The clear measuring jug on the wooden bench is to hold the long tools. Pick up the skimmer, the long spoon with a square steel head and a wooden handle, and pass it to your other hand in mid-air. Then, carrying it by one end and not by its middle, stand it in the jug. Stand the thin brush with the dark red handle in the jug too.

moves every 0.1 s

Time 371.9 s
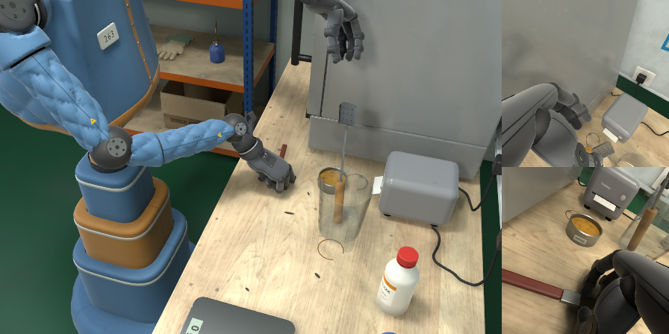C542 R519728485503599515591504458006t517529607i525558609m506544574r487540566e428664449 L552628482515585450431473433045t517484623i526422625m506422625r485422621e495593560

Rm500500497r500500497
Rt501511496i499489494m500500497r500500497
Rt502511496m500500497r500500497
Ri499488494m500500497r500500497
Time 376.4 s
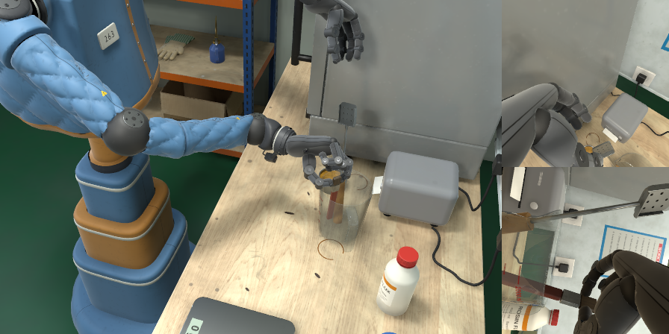C542 R549680436541534415590467530005t517530607i525558609m506545564r487542557e443641434 L552628482515585450431473433045t517484623i526422625m506422625r485422621e495593560

R498520500
R498513499
R498507500
hold
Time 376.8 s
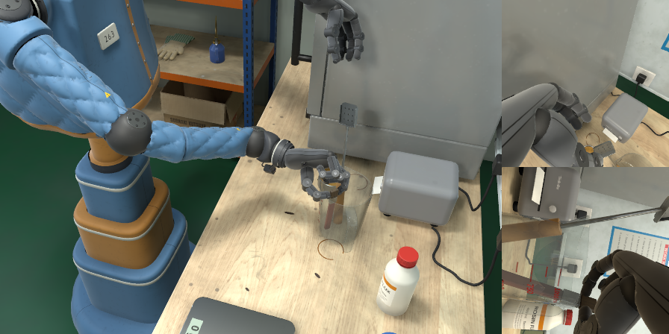C542 R549687436541534415589467530005t517530607i525558610m506545564r487542557e443644438 L552628482515585450431473433045t517484623i526422625m506422625r485422621e495593560

hold
hold
hold
hold
R498497500t503511496i499488492
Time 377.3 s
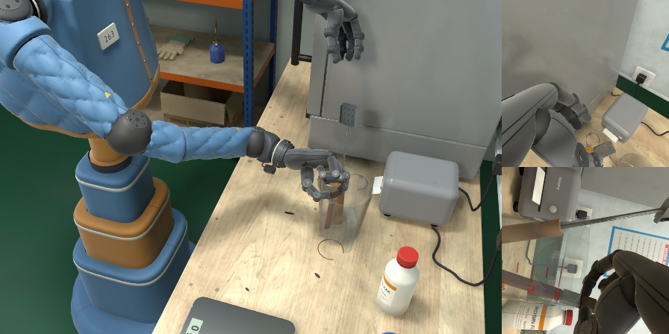C542 R549687436541534416590467530005t517530607i525558610m506545564r487542557e443644438 L552628482515585450431473433045t517484623i526422625m506422625r485422621e495593560

hold
hold
hold
Rt501506498i499494496
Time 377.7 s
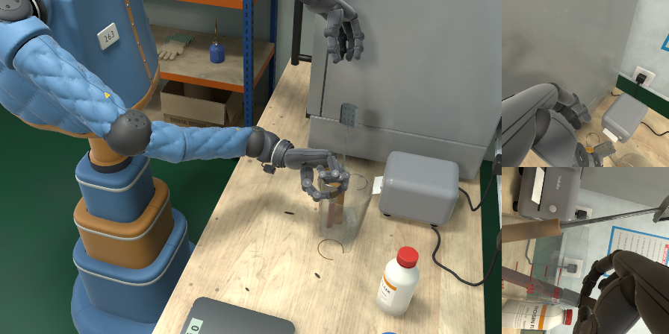C542 R549687436541534416590467530005t518530607i525558609m506545564r487542557e442644437 L552628482515585450431473433045t517484623i526422625m506422625r485422621e495593560

R498498502t499500500i500499500
Rt500499500i500501500
R498497503t500498500i500502500
R495490508t500497500i500502500
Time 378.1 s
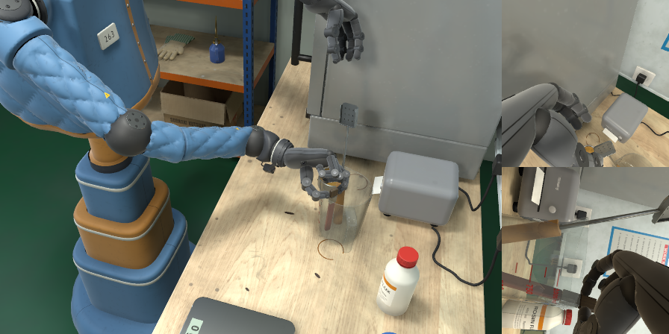C542 R548687436541534416590467530008t517528608i525560610m506545564r487542557e442644437 L552628482515585450431473433045t517484623i526422625m506422625r485422621e495593560

R492481515t500497500i500503500
R489473522t500492500i501510499m500499504r500499504
R486468527t500492500i501511499m500500506r500499505
R485467529t500496500m500500506r500499505e503492496
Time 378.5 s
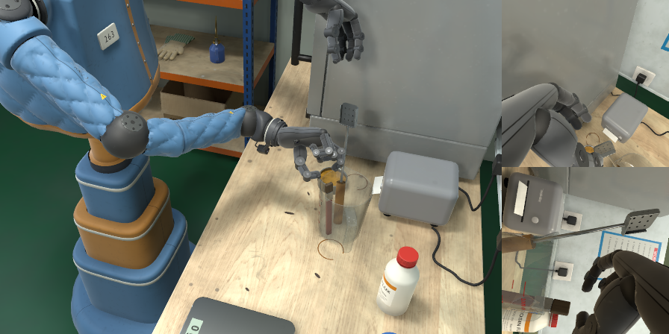C542 R544676445541535416589467530019t517521608i526568609m506544567r487541560e442643434 L552628482515585450431473433045t517484623i526422625m506422625r485422621e495593560

R486467529500500499500m500500506r500499505
R488471525m500499505r500499505
R490478520m500499504
R493487511
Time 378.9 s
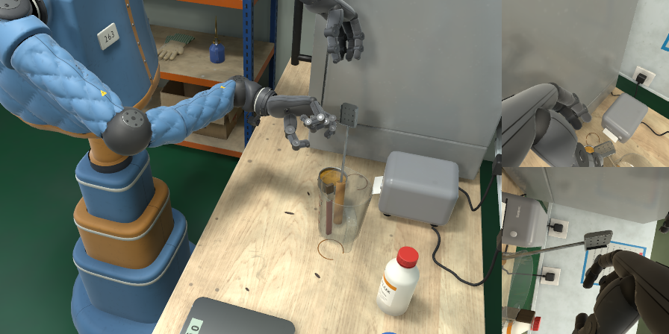C542 R539664456542535416589466530021t517520608i526572609m506544574r487540566e443640434 L552628482515585450431473433045t517484623i526422625m506422625r485422621e495593560

Rr500500501
Rm500500501
hold
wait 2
R499499502
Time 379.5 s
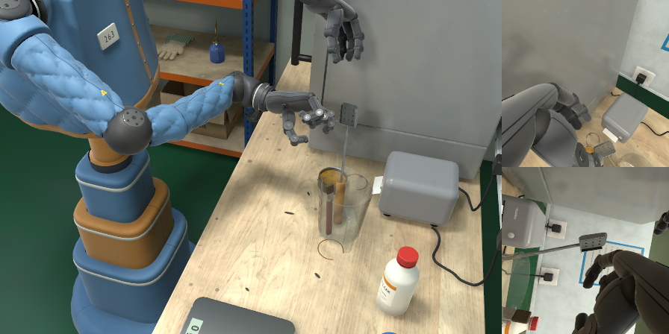C542 R538663457541534416589466530021t517521608i526572609m506544575r487540567e443640434 L552628482515585450431473433045t517484623i526422625m506422625r485422621e495593560

hold
hold
hold
hold
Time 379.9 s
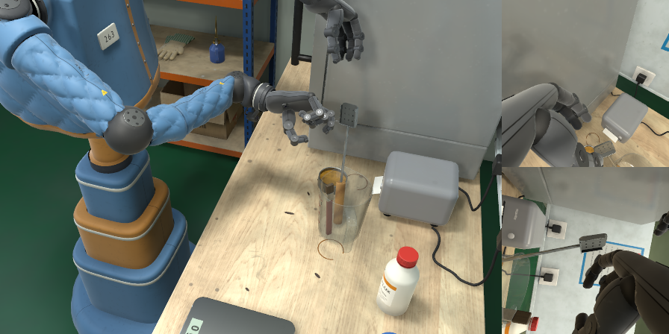C542 R539664457541534416589466530021t517521608i526572609m506544575r487540567e443640434 L552628482515585450431473433045t517484623i526422625m506422625r485422621e495593560

hold
hold
hold
hold
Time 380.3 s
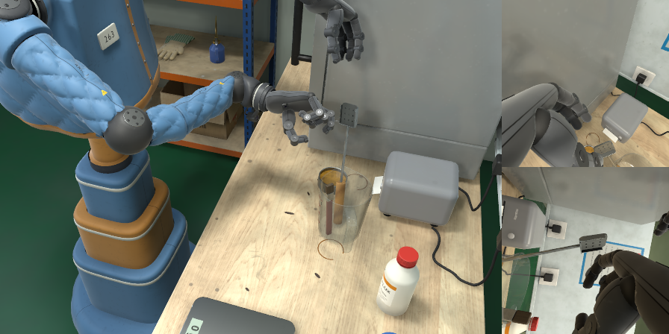C542 R539664457541534416589466530021t517521608i526572609m506544575r487540567e443640434 L552628482515585450431473433045t517484623i526422625m506422625r485422621e495593560

done
